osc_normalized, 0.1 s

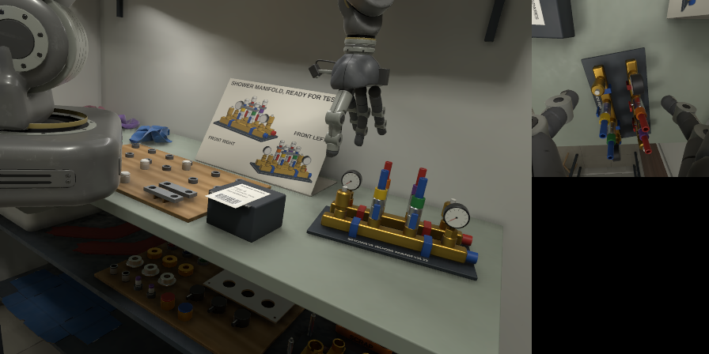R 611 91 192, 6 -1 -100, 82 57 5, 114, tips 0 -69 176, 30 125 157, 0 68 178, -30 126 156. Camera 172 -561 330, 36 88 -30, 93 -34 12

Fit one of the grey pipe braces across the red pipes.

[-0.098, 0.035, -0.013, 0.008, 0.010, 0.113, -0.52, 0.000, 0.000, 0.000, 0.000, 0.000, 0.000, 0.000, 0.000, 0.000, 0.000, 0.000, 0.000]
